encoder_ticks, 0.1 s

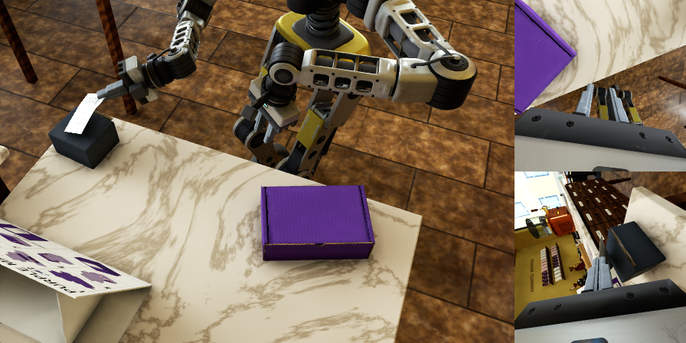R joints 36 4 -52 86 -37 -85 -18, 589 -87 134, 86 -39 -33, -30 14 -94, 0. L joints 96 76 -95 124 -85 80 47, 368 271 183, 9 -17 -98, -2 -99 17, 25. Torso joints 424. Base. Camera 820 834 987, -37 -48 -80, -80 59 2
2463,2097,1451,3028,1629,1086,1845,0,3145,2910,969,3454,1080,2957,2580,25,424,0,0,2048

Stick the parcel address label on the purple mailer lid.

2495,2092,1456,3041,1654,1061,1815,0,3145,2910,969,3454,1080,2956,2581,25,424,0,0,2048
